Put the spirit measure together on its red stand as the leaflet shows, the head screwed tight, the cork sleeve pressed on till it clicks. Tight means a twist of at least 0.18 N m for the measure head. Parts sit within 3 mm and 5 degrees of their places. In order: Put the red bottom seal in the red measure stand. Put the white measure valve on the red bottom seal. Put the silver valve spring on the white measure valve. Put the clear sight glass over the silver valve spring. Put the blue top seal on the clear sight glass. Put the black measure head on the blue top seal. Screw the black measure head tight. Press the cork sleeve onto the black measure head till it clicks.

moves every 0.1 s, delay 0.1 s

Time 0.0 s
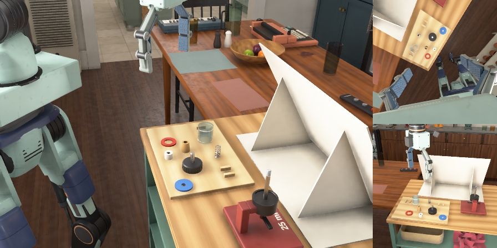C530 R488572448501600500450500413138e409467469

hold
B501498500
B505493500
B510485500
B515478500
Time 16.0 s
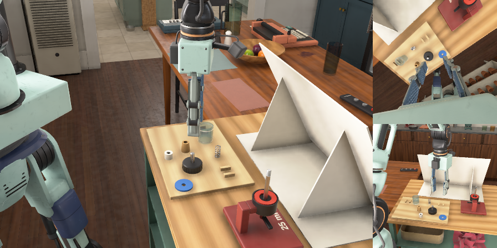C530 R500600433500600500489500401052e432474431

R472529536500496500500
R475531532501497500500
R482528522501497501500
R488522514
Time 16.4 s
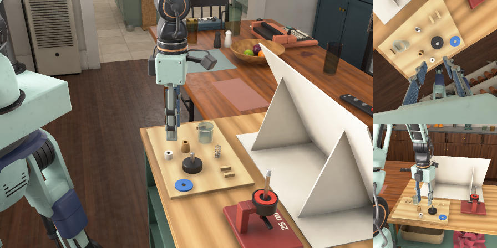C530 R489613447500600500494500400052e434475435

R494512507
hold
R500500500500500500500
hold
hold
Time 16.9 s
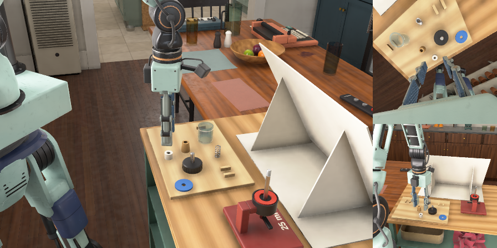C530 R488616449500600500495500400052e436476436

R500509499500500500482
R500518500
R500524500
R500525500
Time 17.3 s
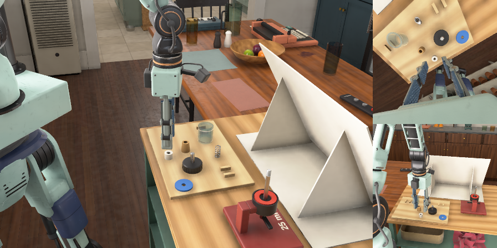C530 R488623448500600500495500400034e441479437

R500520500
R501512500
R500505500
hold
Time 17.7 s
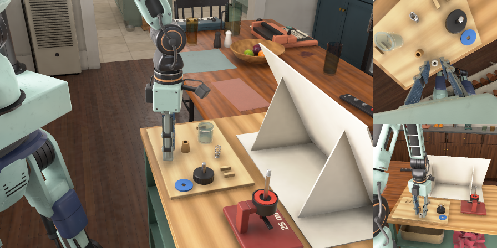C530 R488629448500600500495500400034e446483437

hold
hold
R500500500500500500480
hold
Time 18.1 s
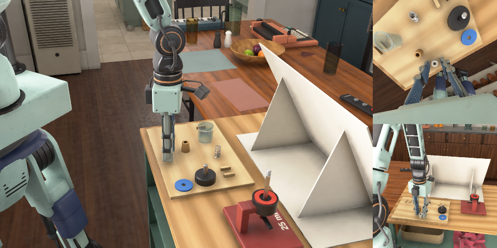C530 R488629448500600500495500400027e446483437

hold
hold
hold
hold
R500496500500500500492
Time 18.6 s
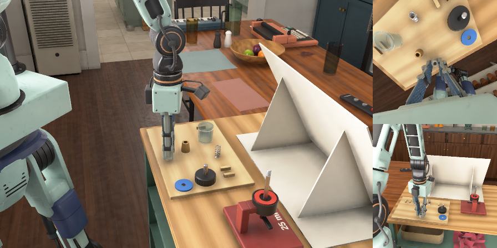C530 R488629448500600500495500400019e446483437

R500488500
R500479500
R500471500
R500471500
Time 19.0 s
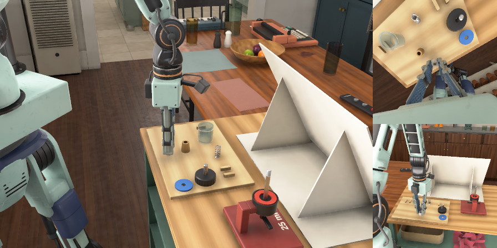C530 R488622448500600500495500400019e439478437

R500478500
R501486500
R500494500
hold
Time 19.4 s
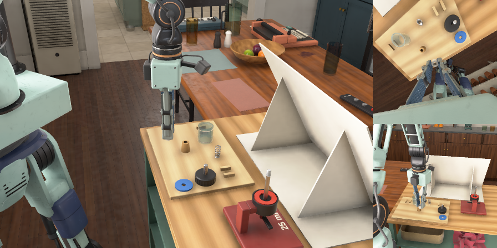C530 R488614448500600500495500400019e434475436

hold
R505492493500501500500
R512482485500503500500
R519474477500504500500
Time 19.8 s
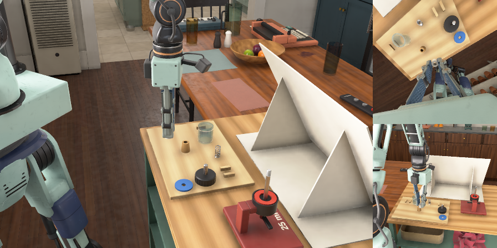C530 R490611446500600500493500400019e432474435

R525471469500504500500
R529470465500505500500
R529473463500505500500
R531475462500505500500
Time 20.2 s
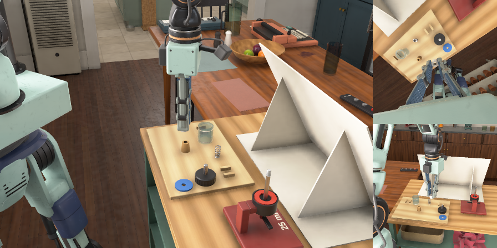C530 R502597431500600500486500401019e432474430

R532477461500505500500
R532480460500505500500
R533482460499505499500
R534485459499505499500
